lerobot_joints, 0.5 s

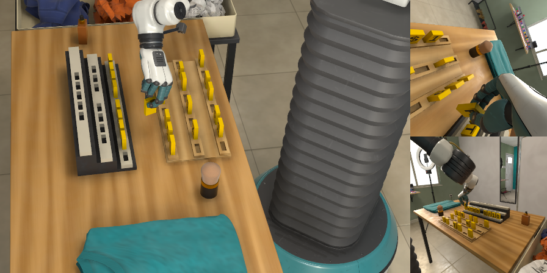R joints -4 48 94 74 -55 -75, 422 -428 119, 30 -17 -94, 47 88 -1, 6, tips 15 36 124, 24 57 126, 6 57 125, -10 43 56, -22 41 51. Torso joints 448. Base. Camera 1541 267 1322, -64 -30 -71, -48 87 6
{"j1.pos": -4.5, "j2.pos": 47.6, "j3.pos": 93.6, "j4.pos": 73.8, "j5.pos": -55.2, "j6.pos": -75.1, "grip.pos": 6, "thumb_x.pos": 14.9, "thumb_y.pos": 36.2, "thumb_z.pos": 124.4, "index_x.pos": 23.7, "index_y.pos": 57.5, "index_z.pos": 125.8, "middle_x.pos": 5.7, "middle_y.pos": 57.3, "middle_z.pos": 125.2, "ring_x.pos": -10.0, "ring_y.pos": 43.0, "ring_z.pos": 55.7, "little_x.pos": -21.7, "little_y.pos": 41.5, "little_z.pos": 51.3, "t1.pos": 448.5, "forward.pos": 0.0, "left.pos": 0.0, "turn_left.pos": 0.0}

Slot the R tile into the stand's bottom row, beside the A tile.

{"j1.pos": 3.3, "j2.pos": 27.4, "j3.pos": 94.8, "j4.pos": 17.9, "j5.pos": -57.1, "j6.pos": -18.3, "grip.pos": 0, "thumb_x.pos": 16.8, "thumb_y.pos": 49.6, "thumb_z.pos": 120.0, "index_x.pos": 22.7, "index_y.pos": 49.8, "index_z.pos": 122.6, "middle_x.pos": 6.1, "middle_y.pos": 50.7, "middle_z.pos": 121.7, "ring_x.pos": -10.1, "ring_y.pos": 43.4, "ring_z.pos": 55.4, "little_x.pos": -21.2, "little_y.pos": 41.5, "little_z.pos": 51.3, "t1.pos": 448.5, "forward.pos": 0.0, "left.pos": 0.1, "turn_left.pos": 0.0}
